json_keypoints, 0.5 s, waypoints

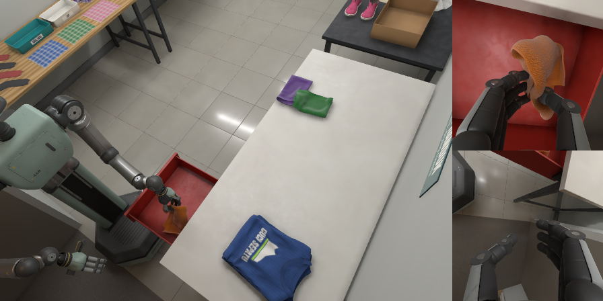R 447 -225 912, 40 28 -87, 86 20 46, 32, tips 0 -25 145, 23 23 147, 0 24 147, -23 23 146. L 526 205 800, 20 -3 -98, 7 -100 4, 7, tips 0 19 144, 23 -4 147, 0 -6 147, -23 1 144. Base. Camera 1259 -23 2266, -39 38 -84, 83 54 -14
{"right": {"points": [398.5, -259.0, 1016.4, 424.7, -230.6, 899.9, 469.2, -220.1, 923.9], "thumb": [0.0, -25.5, 144.9], "index": [23.0, 23.3, 146.5], "middle": [0.0, 23.8, 147.0], "ring": [-23.0, 23.4, 146.4]}, "left": {"points": [502.2, 208.3, 917.6, 527.1, 191.5, 800.6, 525.1, 218.5, 799.5], "thumb": [0.0, 19.2, 144.4], "index": [23.0, -4.4, 146.6], "middle": [0.0, -5.6, 147.2], "ring": [-23.0, 1.2, 144.2]}, "base": [0.0, 0.0, 0.000]}

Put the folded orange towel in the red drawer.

{"right": {"points": [398.4, -259.2, 1016.4, 424.8, -230.7, 900.0, 468.9, -220.3, 923.8], "thumb": [0.0, -25.2, 144.8], "index": [23.0, 22.9, 146.3], "middle": [0.0, 23.7, 147.0], "ring": [-23.0, 24.0, 146.4]}, "left": {"points": [521.6, 282.5, 851.7, 544.4, 266.6, 734.6, 544.0, 286.6, 733.5], "thumb": [0.0, -4.3, 133.6], "index": [23.0, 8.0, 140.7], "middle": [0.0, 9.5, 139.9], "ring": [-23.0, 8.0, 140.6]}}
